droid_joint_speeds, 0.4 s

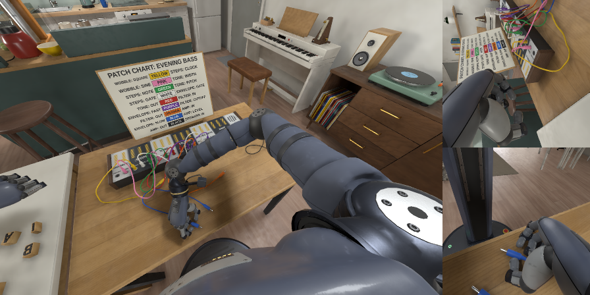R joints 74 11 -111 94 -62 66 120, 266 16 8, -27 -30 -91, -74 67 0, 10, tips 17 29 107, 18 65 108, 6 43 74, -10 41 66, -21 39 60. L joints 2 102 -27 105 -18 24 42, 507 439 175, 70 12 -71, -18 98 -1, 11, tips 17 -28 106, 17 -65 108, 6 -44 74, -10 -40 66, -22 -40 60. Torso joints 659. Base. Camera 120 -28 604, 58 -24 -78, -38 -93 0

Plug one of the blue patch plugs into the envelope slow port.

[-0.06, -0.02, -0.03, -0.06, -0.03, -0.03, -0.04, 0.99, 0.000, 0.006, 0.000, 0.000, -0.017, 0.000, 0.000, 0.000, 0.000, 0.000, 0.000, 0.000, 0.000, 0.000, 0.000, -0.01, 0.00, 0.01, 0.00, 0.00, 0.00, 0.00, 0.88, 0.000, 0.000, 0.000, 0.000, 0.000, 0.000, 0.000, 0.000, 0.000, 0.000, 0.000, 0.000, 0.000, 0.000, 0.000, 0.000, 0.000, 0.000, 0.000]
